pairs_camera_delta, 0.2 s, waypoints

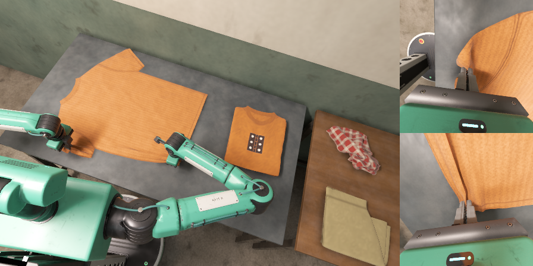R -115 133 1207, -9 44 90, 31 -84 44, 4. L -607 62 1175, -9 45 89, 31 -84 45, 3. Base. Camera 1175, 8 -42 -90

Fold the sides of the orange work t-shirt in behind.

R: position x=+3 y=-12 z=-7 rotation rx=-2.9 ry=-1.1 rz=+0.2 grip=-3 | L: position x=+13 y=-44 z=-23 rotation rx=+1.1 ry=+0.2 rz=-0.1 grip=-1 | base forward=+0 left=+0 turn_left=+0.0
